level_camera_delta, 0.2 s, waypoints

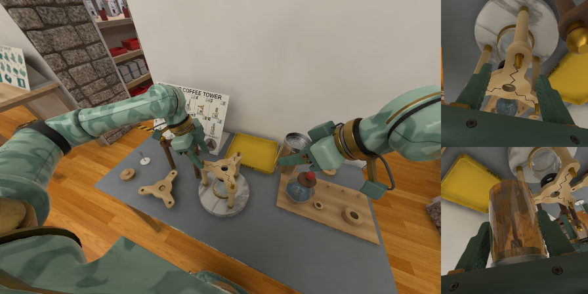R 180 281 242, -34 82 46, -80 0 -60, 56. L -59 377 314, 36 93 -9, 22 1 98, 56. Base. Head 22 46. Camera 1349, 0 72 69, 100 0 0

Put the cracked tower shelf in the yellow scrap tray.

R500499500500500500488 L502505500
